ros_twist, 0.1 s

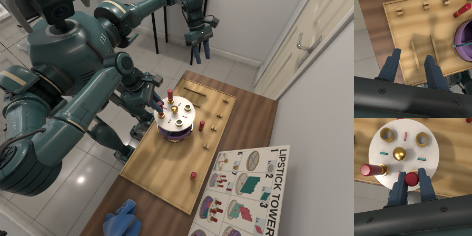R 389 -24 206, 42 16 -89, 36 -93 0, 20. L 437 281 212, 42 -21 -88, -45 -89 0, 42. Base. Camera 598 -297 701, -23 45 -86, 89 45 0

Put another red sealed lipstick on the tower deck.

right_twist: {linear: {x: 0.002, y: -0.001, z: -0.021}, angular: {x: 0.00, y: 0.00, z: 0.00}}
right_gripper: {position: 0.002}
left_twist: {linear: {x: 0.000, y: 0.000, z: 0.000}, angular: {x: 0.00, y: 0.00, z: 0.00}}
left_gripper: {position: 0.042}
cmd_vel: {linear: {x: 0.000, y: 0.000}, angular: {z: 0.00}}
